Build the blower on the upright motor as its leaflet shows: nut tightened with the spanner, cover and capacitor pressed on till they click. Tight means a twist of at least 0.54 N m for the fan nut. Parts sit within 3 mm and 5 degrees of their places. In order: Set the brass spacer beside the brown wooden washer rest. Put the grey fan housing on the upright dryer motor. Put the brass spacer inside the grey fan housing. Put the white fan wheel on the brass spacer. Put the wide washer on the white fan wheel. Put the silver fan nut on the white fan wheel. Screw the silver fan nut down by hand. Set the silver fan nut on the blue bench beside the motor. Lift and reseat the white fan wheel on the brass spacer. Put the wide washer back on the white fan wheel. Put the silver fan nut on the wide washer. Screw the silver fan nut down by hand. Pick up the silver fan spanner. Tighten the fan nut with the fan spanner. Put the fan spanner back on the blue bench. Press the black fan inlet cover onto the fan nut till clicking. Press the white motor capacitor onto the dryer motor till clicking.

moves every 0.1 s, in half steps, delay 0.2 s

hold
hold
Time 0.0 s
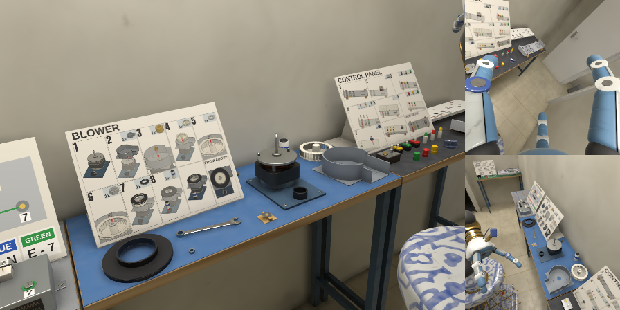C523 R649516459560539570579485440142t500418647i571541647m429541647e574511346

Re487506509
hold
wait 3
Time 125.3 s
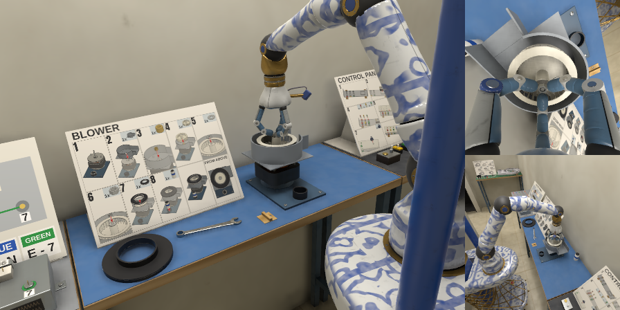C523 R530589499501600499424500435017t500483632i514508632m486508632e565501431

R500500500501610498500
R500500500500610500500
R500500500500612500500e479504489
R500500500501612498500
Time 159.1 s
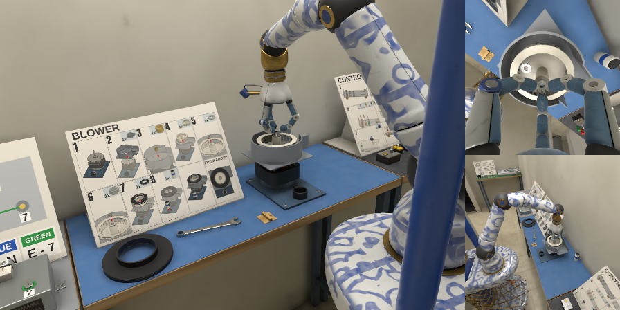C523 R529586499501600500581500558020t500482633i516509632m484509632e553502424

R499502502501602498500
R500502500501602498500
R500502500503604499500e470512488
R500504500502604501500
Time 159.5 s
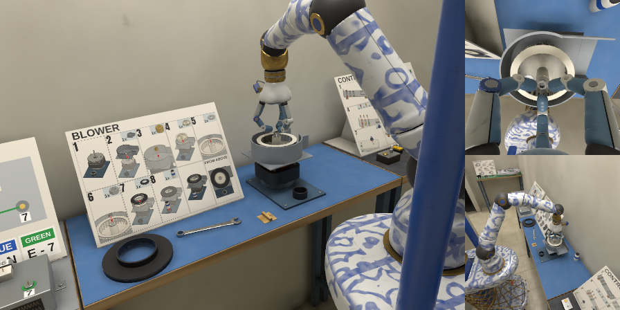C523 R529586499501600500599499484020t500482633i516509632m484509632e548504423

R498504499500576500500
R500506500500534500500
R500508500500508500500
R500508500
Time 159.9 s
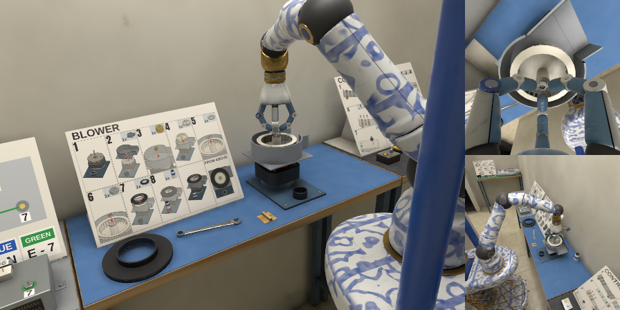C523 R529587499500600500576500435020t500482633i516509632m484509632e544507421

hold
R503502499
hold
R500500500
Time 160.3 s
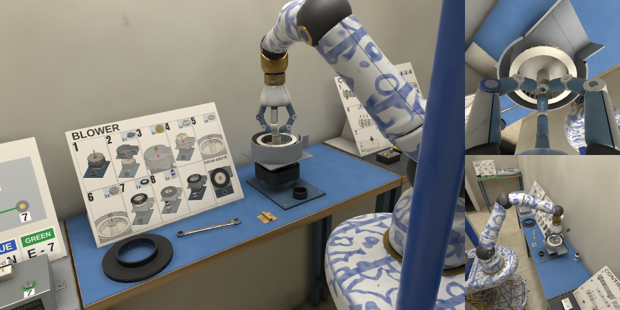C523 R529588499501600500576500435020t500482633i516509632m484509632e544507422

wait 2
Rt500501500
Rt500506500i496497500m504498500
R500500500501492498500
R501500498500454500500t500505500m504498500
R501500498500410500500t500504500i496498500m504498500
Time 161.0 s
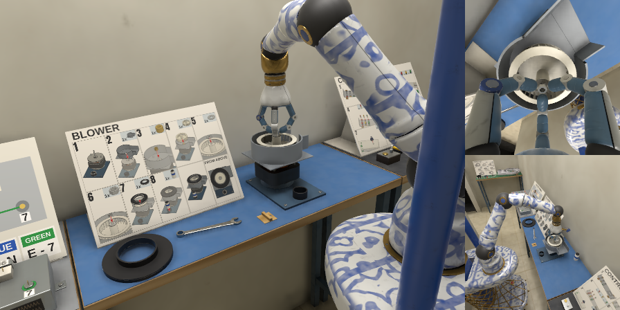C523 R529588500501600500578499437014t500486633i513508633m486508632e544507421

R502500501500392500500t500499500i499500500m504498500
R501500498498388499500t500501499m501500500
R503500499500386500500t500503497i496498497m503498497
R502500501499388502500t500506496i493495495m506496495
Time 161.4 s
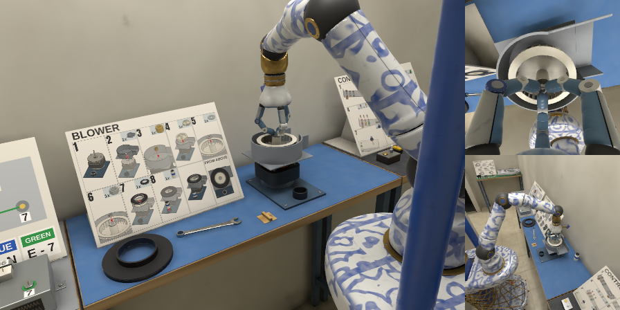C523 R529588499501600500600499506011t500486633i512507633m489507633e549504423

R500500500497388501500t500507495i491495493m508495493
R500498500499388502500i492495494m506495495e518496509
R500498500499388502500m506495495
R500500500500388500500t500506497
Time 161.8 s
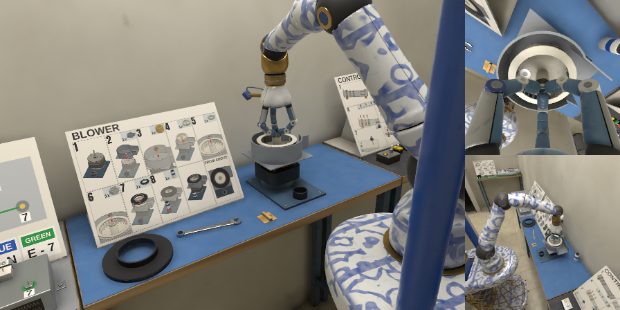C523 R529588499501600500569499572008t500488632i511506632m490506631e554502425

R502500501500388500500
R501498498499388502500
R500500500497388501500
R500500500498388499500
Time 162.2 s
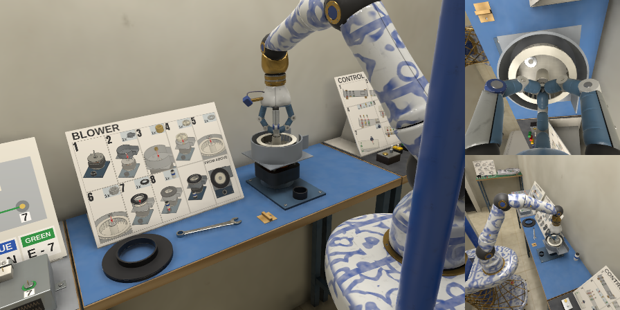C523 R529588499500600500492500600008t500488632i511506632m490506631e559501427

R500500500500386500500
R501500498499386502500
R501500498499388502500
R500500500500388500500
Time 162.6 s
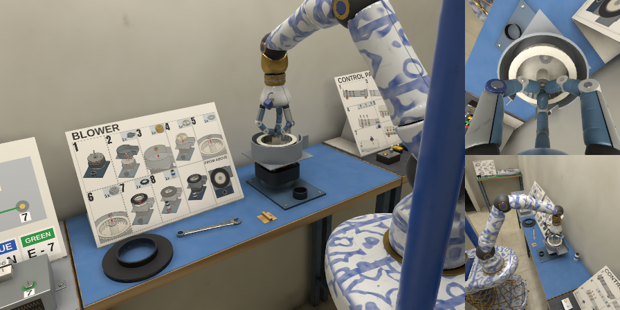C523 R529588499500600500413500550008t500488632i511506632m490506631e563500430

R501500498498388499500e509500508
R501500498497388501500
R501500498499388502500
R501500498499388502500
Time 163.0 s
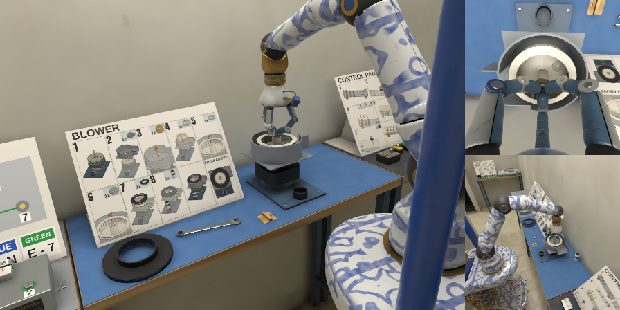C523 R529588499501600499402501478008t500488632i510506632m490506631e566500432

R501500498500388500500
R501500498500396500500
R501500498499434502500
hold
